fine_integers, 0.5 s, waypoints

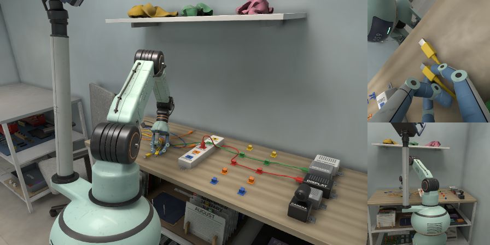R 334 194 18, -58 -24 -78, 72 28 -63, 23, tips 0 29 103, 13 5 148, -14 6 147. Base. Camera -478 -604 622, 73 57 -37, 60 -80 -3
33391,19438,1807,-14920,-21970,7869,2271,0,2867,10272,1296,533,14772,-1414,602,14741,0,0,0

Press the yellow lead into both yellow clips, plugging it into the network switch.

33495,19460,4763,-14925,-21970,7870,768,0,2864,10273,111,621,14351,-352,495,14311,-1,-7,-2
